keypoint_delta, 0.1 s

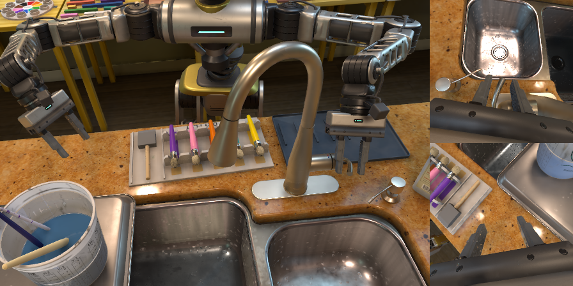R -368 598 608, 43 87 -25, -49 0 -87, 60. L 271 593 504, -7 82 -57, -99 -1 11, 35. Base. Camera 1626, -3 71 71, 100 4 0

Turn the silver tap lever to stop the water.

R500500500500500501500501501 L503470527499498499499498497 B500500500
